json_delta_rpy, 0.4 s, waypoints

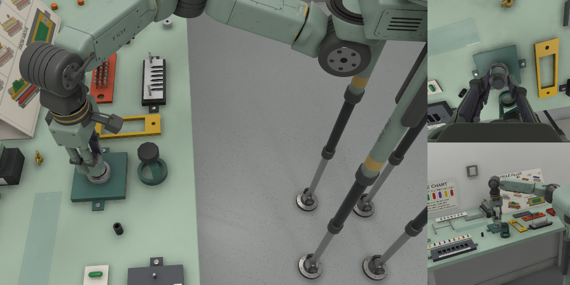R 737 286 80, 0 0 -100, -10 -100 0, 34. Base. Camera 469 709 759, 4 -58 -82, -100 -7 0

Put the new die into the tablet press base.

{"arm": {"position": {"x": -0.4, "y": -0.6, "z": -6.1}, "grip": 0.00}, "base": {"forward": 0.1, "left": 0.1, "turn_left": 0.0}}
